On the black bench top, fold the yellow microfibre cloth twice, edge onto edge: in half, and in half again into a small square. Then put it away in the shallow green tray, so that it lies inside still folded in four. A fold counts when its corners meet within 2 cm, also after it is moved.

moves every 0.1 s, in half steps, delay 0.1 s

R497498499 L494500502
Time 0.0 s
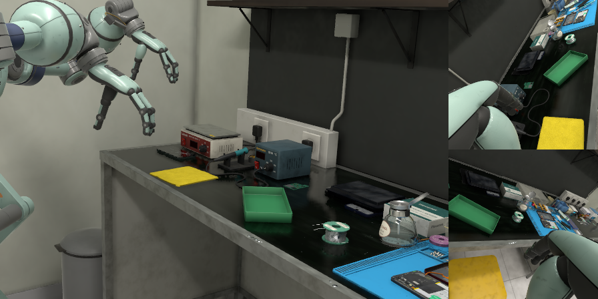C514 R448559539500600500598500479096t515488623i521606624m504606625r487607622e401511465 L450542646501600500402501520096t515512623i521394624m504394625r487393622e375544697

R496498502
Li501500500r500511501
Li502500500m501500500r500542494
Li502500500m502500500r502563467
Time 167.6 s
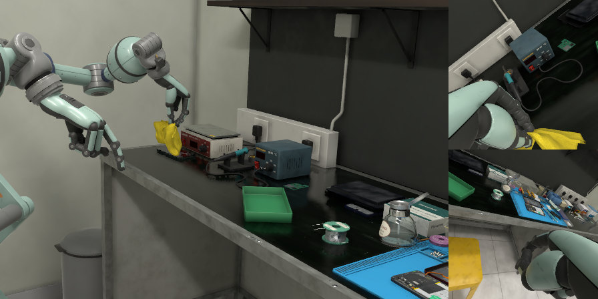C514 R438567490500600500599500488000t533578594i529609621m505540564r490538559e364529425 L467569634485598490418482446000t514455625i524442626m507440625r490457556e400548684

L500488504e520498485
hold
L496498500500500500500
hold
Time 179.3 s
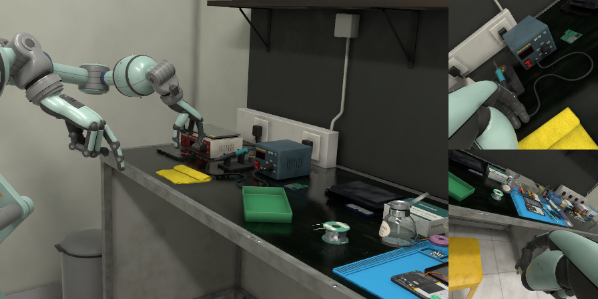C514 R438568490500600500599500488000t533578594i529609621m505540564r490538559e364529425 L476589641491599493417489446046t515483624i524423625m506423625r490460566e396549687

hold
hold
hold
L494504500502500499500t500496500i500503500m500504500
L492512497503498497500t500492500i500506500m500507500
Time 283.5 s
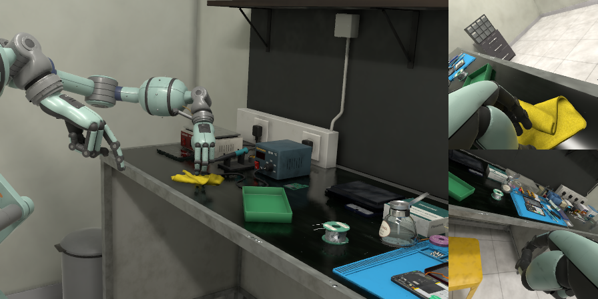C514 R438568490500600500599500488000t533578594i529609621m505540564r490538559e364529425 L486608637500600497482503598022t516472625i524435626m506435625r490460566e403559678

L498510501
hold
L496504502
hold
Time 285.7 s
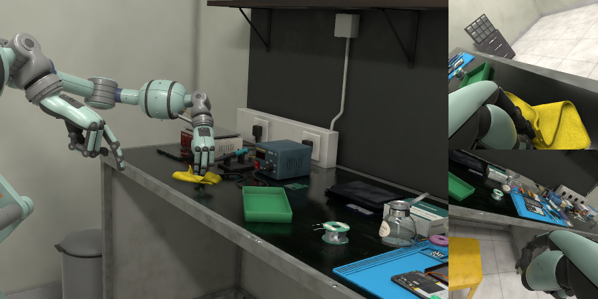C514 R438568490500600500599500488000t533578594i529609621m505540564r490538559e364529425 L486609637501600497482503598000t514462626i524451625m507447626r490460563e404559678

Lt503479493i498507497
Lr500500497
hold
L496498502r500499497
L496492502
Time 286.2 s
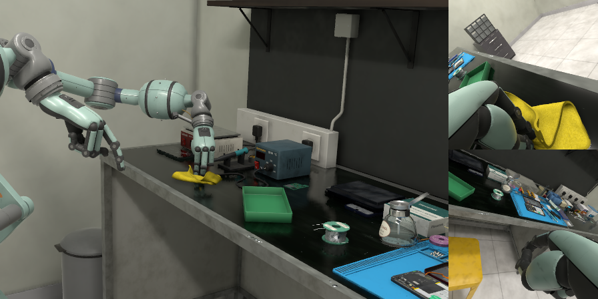C514 R438568490500600500599500488000t533578594i529609621m505540564r490538559e364529425 L486609637501600497482503598000t514462626i524452625m507447626r490460559e404559678

L496480502t503478493r500499498
L496468500r500499498
L496460500
L497460499r500499499
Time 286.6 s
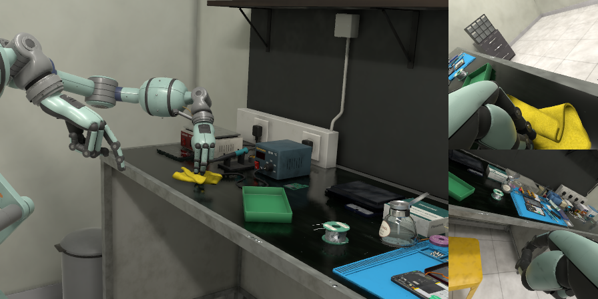C514 R438568490500600500599500488000t533578594i529609621m505540564r490538559e364529425 L486605637500600497482503598000t514461626i524452625m507447627r490458556e403557679

L497464499
L497468499
L497476499
L497484499
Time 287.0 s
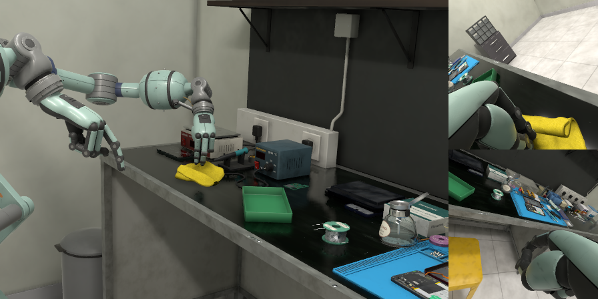C514 R438568490500600500599500488000t533578594i529609621m505540564r490538559e364529425 L486598636500600497482503598000t514460626i523456623m507446627r490457556e404555679

hold
L496498502
hold
hold
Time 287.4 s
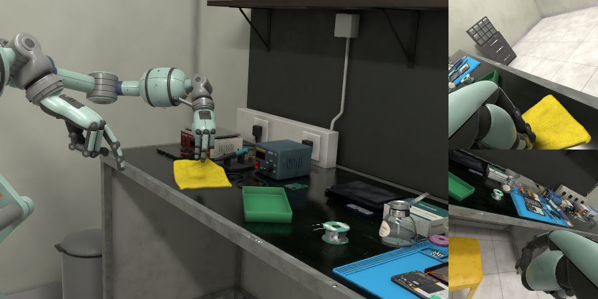C514 R438568490500600500599500488000t533578594i529609621m505540564r490538559e364529425 L486597636500600497482503598000t514460626i523456623m507447627r490457556e404555679

hold
hold
hold
hold
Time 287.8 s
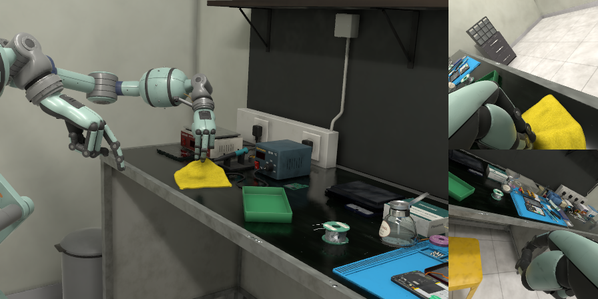C514 R438568490500600500599500488000t533578594i529609621m505540564r490538559e364529425 L486597636500600497482503598000t514460626i523456623m507447627r490457556e404555679

L490498502499498498500
L483498505499492498500
L472498511497486499500
L463498515497480499500e473490524
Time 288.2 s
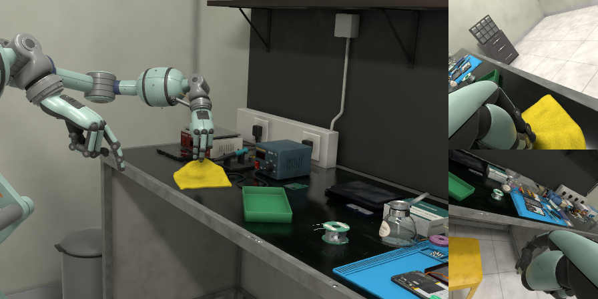C514 R438568490500600500599500488000t533578594i529609621m505540564r490538559e364529425 L484597637501600496477504597000t514460626i523456623m507446627r490457556e400554682

L459502521497476499500
L458504524498474501500
L461508527498476501500
L466512527500478500500
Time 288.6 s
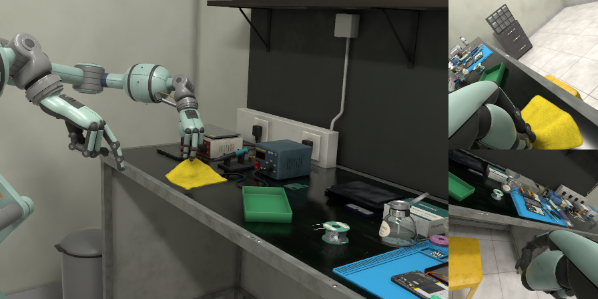C514 R438568490500600500599500488000t533578594i529609621m505540564r490538559e364529425 L476598642502600495460505592000t514460626i523456623m507446627r490457556e388548691

L472518527500482500500
L479522522500488500500
L484526518498492501500
L487526516
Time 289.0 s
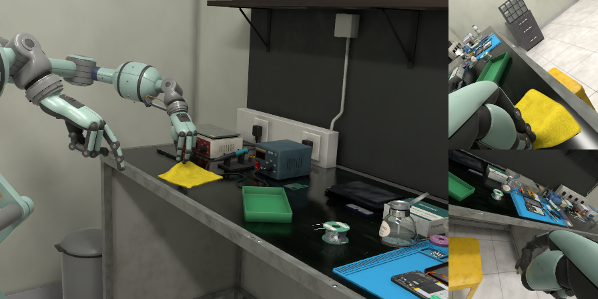C514 R438568490500600500599500488000t533578594i529609621m505540564r490538559e364529425 L472602646502600495451505587000t513460626i523456623m507446627r490457556e382544695

L488520514500496500500
L491512510
hold
hold
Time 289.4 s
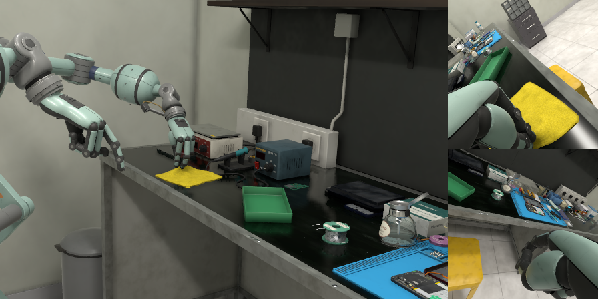C514 R438568490500600500599500488000t533578594i529609621m505540564r490538559e364529425 L471606648502600496449505586000t513460626i523456623m507446627r490457556e381543695

hold
Lt503483494i499500500m499508496r500500501
Lt502499498i502487503m499495498r500501504
L496498500499500498500t502516499i503474503m499482499r500501505
Lt501522499i502473502m499480499r500503507
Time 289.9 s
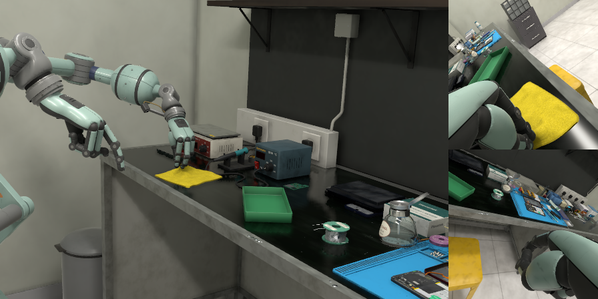C514 R438568490500600500599500488000t533578594i529609621m505540564r490538559e364529425 L471606648502600495450505586005t515462625i524445627m506440625r490458559e381543695

L496498502t500522500i500479499m500482500r500502507
Lt500511499i499488498m500492500r500501505
Li499495499m500497500
Lt500501500
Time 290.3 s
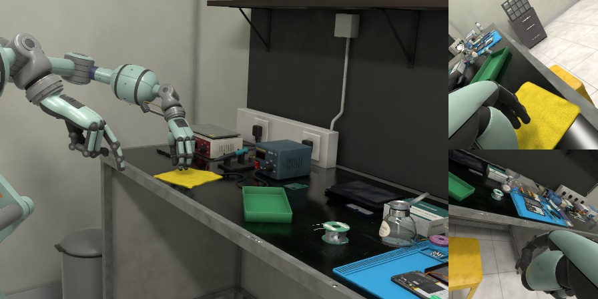C514 R438568490500600500599500488000t533578594i529609621m505540564r490538559e364529425 L471606648502600495450505586044t515483624i524424625m506423625r490460566e381543695

hold
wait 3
L496496502
L496490502502500499500
L496482502503500501500
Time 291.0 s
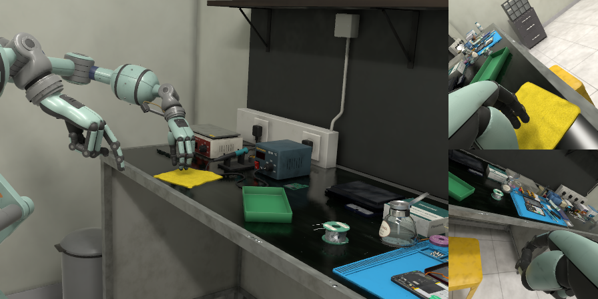C514 R438568490500600500599500488000t533578594i529609621m505540564r490538559e364529425 L471605648503600496450505586045t515483625i524423625m506423625r490460566e381543695

L496472502503500503500
L498466496505500502500
L499466492505498502500
L503468486503496503500
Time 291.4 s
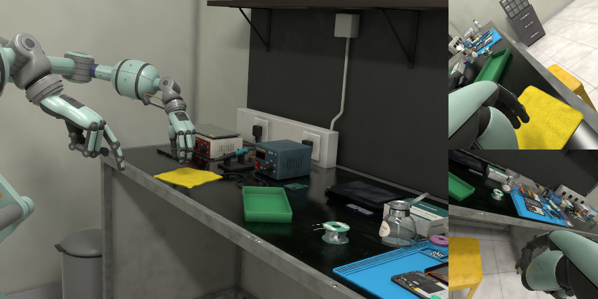C514 R438568490500600500599500488000t533578594i529609621m505540564r490538559e364529425 L471599647501600499449501586045t515483625i524423625m506423625r490460566e382542695

L505472481503494501500
L505480481502494499500
L502486484500494500500
L501494491
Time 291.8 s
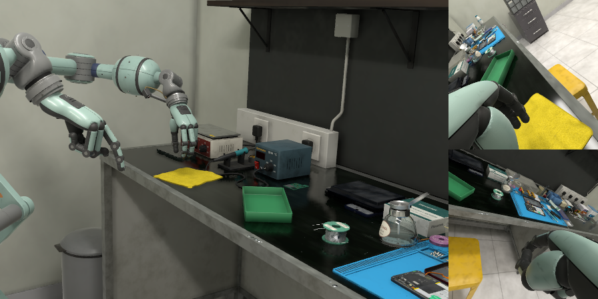C514 R438568490500600500599500488000t533578594i529609621m505540564r490538559e364529425 L472594643500600500446500584045t515483625i524423625m506423625r490460566e383543694

L498498496
hold
hold
L499504498499494498500
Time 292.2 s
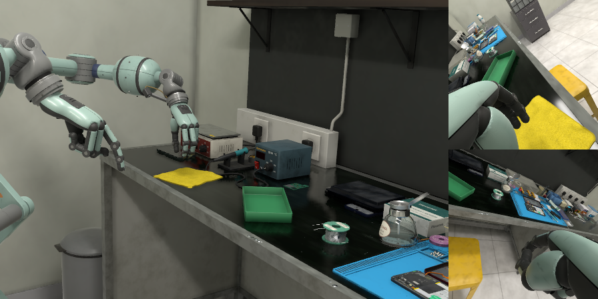C514 R438568490500600500599500488000t533578594i529609621m505540564r490538559e364529425 L473594643499600500445500584045t515483625i524423625m506423625r490460566e384543694

L503510497499488498500
L507522491500480500500
L510532487500472500500
L512536486502468499500
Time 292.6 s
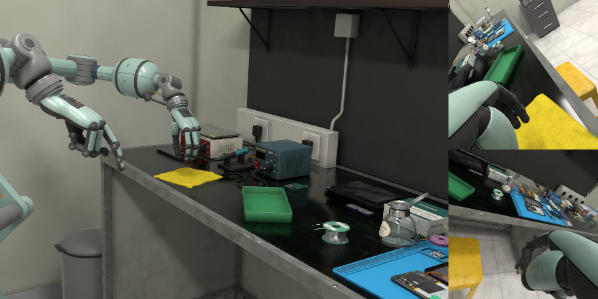C514 R438568490500600500599500488000t533578594i529609621m505540564r490538559e364529425 L475599641499600500434500575045t515483625i524423625m506423625r490460566e384544694

L512534488502470499500
L508532492500478500500
L503530497499488498500
L500526500
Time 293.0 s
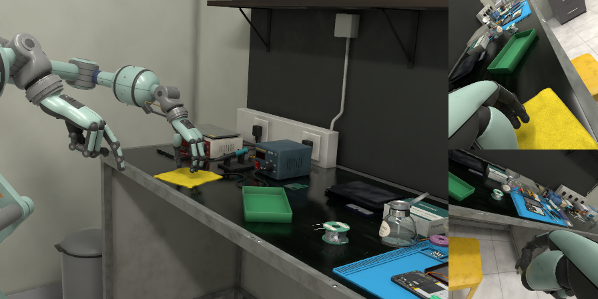C514 R438568490500600500599500488000t533578594i529609621m505540564r490538559e364529425 L477606639500600500423500564045t515483625i524423625m506423625r490460566e385547693

L496524502
L496518502
L496510502
hold
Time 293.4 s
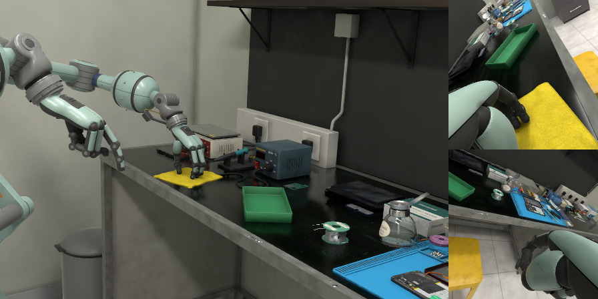C514 R438568490500600500599500488000t533578594i529609621m505540564r490538559e364529425 L477609639500600500423500563045t515483625i524424625m506423625r490460566e385548693

L496504502
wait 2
Lt500497500i500502500m500501500
Lt500494500i500505500m500505500
hold
Lt500495500i500505500m500504500
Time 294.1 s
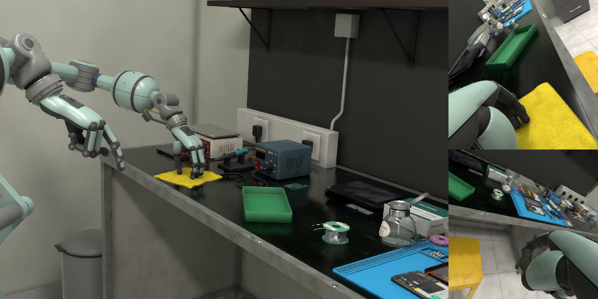C514 R438568490500600500599500488000t533578594i529609621m505540564r490538559e364529425 L477609639501600500423501563039t515480625i524427625m506426625r490460566e385548693

Lt500495500i500505500m500504500
Lt500495500i500505500m500504500
Lt500495500i500505500m500504501
Lt500495500i500505500m500504501
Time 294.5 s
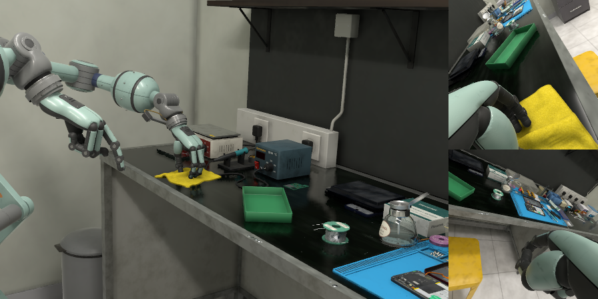C514 R438568490500600500599500488000t533578594i529609621m505540564r490538559e364529425 L477609639500600500423500563029t515475625i524432625m506431625r490460566e385548693

Lt500494500i500505500m500505500
Lt500494500i500505500m500505500
Lt500495500i500505500m500505500
Lt500494500i500505500m500505500
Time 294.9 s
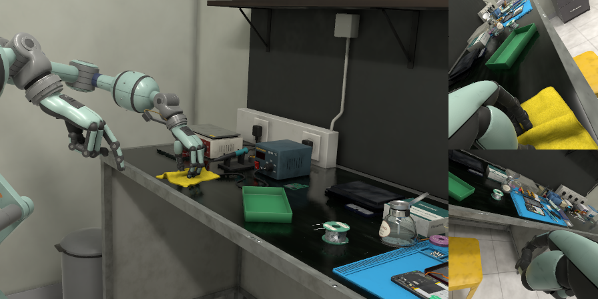C514 R438568490500600500599500488000t533578594i529609621m505540564r490538559e364529425 L477609639500600500423500563016t515469625i524439625m506437625r490460566e385548693

Lt500494500i500505500m500505500
Lt500494500i500505500m500505500
Lt500494500i500505500m500505500
Lt500494499i500506500m500505500
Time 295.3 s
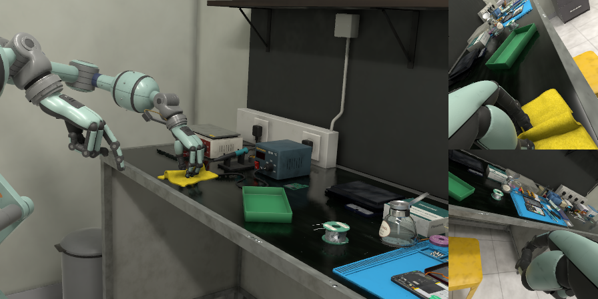C514 R438568490500600500599500488000t533578594i529609621m505540564r490538559e364529425 L477609639500600500423500563004t515463625i524445626m506443625r490460566e385548693

Lt500492499i500506499m500505500
Lt500496499i500507499m500506500
Li500503499m500507499
Lt501491498i498505499m500504498
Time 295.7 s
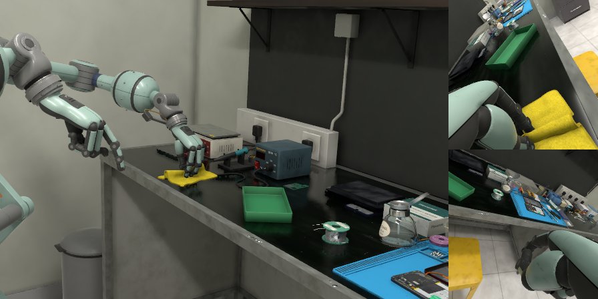C514 R438568489500600500599500488000t533578594i529609621m505540564r490538559e364529425 L477609638501600500423501563002t514464626i525448626m507447627r490460566e385548693

Lt501484496i497507498m499505497r500499498
Lt502479493i497509497m499507495r500500497
Lt502478492i497510496m499509495r500500497
L496506502r500500497
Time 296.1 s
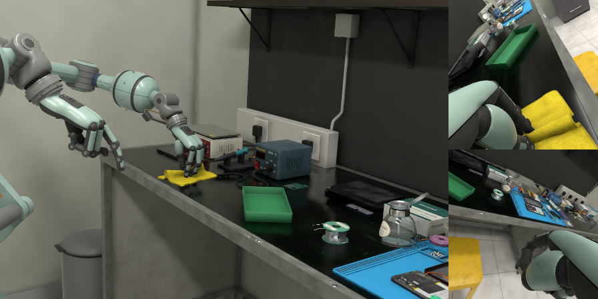C514 R438568490500600500599500488000t533578594i529609621m505540564r490538559e364529425 L477609639501600500423500563000t514463626i524449626m507447626r490460564e385548693

Lr500500497
Lr500500497
Lr500500497
L496500502r500499497
